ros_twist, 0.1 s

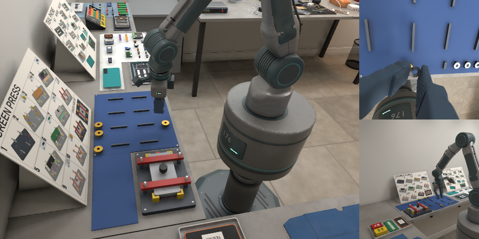R 414 -133 87, -10 -19 -98, -49 -85 21, 16. Base. Camera 754 540 657, -41 -65 -64, -87 49 6

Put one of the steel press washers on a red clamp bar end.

twist: {linear: {x: 0.066, y: 0.235, z: -0.003}, angular: {x: -0.07, y: 0.02, z: 0.29}}
gripper: {position: 0.013}
cmd_vel: {linear: {x: 0.000, y: 0.000}, angular: {z: 0.00}}
